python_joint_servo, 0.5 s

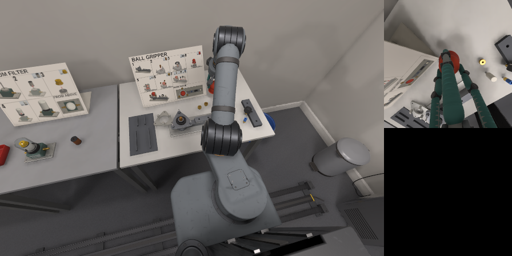R joints -6 25 55 81 -7 34 -29, 706 -153 109, 25 -7 -97, -1 -100 7, 55. Torso joints 824. Camera 6 153 843, 51 -12 -85, -23 -97 0
arm.servo_j([-0.101, 0.441, 0.958, 1.415, -0.128, 0.591, -0.512])
arm.gripper.move(0.055)
torso.move(0.824)

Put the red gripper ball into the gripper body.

arm.servo_j([-0.379, 0.638, 0.725, 1.830, -0.133, 0.394, -0.330])
arm.gripper.move(0.051)
